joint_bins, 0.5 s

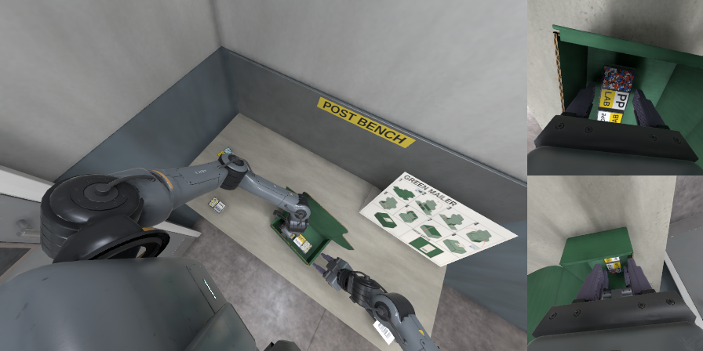R joints 61 48 -109 101 -31 -3 39, 355 -138 127, -3 50 -87, -100 -5 0, 44. L joints 43 14 -88 71 -61 -39 49, 365 40 35, 1 0 -100, 100 4 1, 66. Torso joints 633. Base. Camera 198 45 942, 26 30 -92, 76 -65 0

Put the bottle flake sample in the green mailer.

128 129 128 129 128 128 128 119 129 189 157 213 119 145 154 180 127 128 128 128
